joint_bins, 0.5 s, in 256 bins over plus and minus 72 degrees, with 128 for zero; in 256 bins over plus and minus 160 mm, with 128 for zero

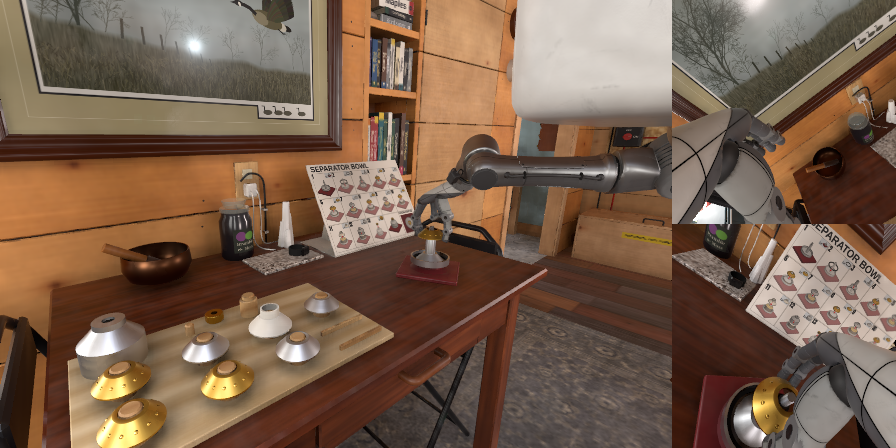R joints 0 52 -24 118 21 -62 45, 527 -398 106, -1 0 -100, 100 -5 -1, 63, tips 12 10 134, 26 89 135, 7 89 135, -11 46 60. L joints 81 56 -39 113 70 -105 64, 647 191 603, 0 0 -100, -100 0 0, 104, tips 9 10 133, 25 -112 135, 7 -113 135, -11 -113 131. Torso joints 817. Camera 25 315 351, 76 -60 -25, -62 -79 0

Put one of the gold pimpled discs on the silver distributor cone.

127 123 126 120 123 135 126 119 128 128 128 128 128 128 128 128 128 128 128 128 128 128 128 128 128 128 128 255 128 128 128 128 128 128 128 128 128 128 128 128 128
